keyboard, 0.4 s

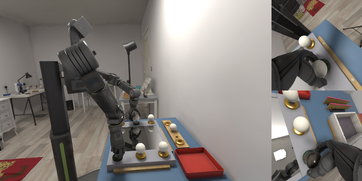R -109 417 567, -30 88 38, 44 48 -76, 57, tips 12 4 105, 20 74 105, 6 74 105, -9 34 55, -18 33 50. L -14 417 946, 48 88 2, 86 -48 16, 57, tips 13 -4 104, 20 -74 105, 5 -74 106, -9 -34 56, -18 -33 50. Base. Camera 506, -1 20 98, 100 4 0

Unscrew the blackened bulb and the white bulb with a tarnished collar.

R> a1 r1 e16 x19 thumb 1 12 0 index -1 -5 0 middle 0 -5 0 ring 0 0 -2 little 0 0 -2 L> a1 f1 e16 x27 thumb 0 -14 -1 index 0 8 0 middle 0 7 -1 ring 0 0 -2 little 1 0 -2
